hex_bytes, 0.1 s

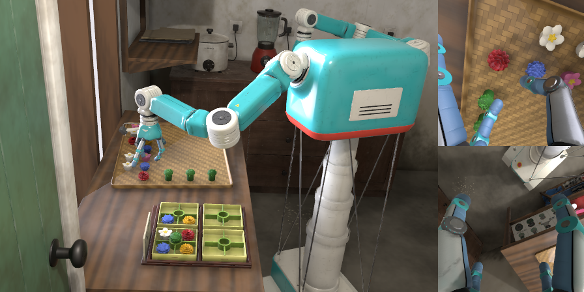R 363 512 1851, 0 100 0, -94 0 -33, 126, tips 0 -73 123, 72 0 123, 0 72 123, -72 0 123. L -201 712 1393, 0 100 2, -91 -1 41, 37, tips 0 25 123, 96 0 108, 0 -25 123, -96 0 109. Base. Camera 792, 2 43 90, 100 -5 0

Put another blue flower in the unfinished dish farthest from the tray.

80080080080080080000080080080080080080080080080080080080079F8847FE7EF8018A2B50800800800800800800800800800800800800800800800
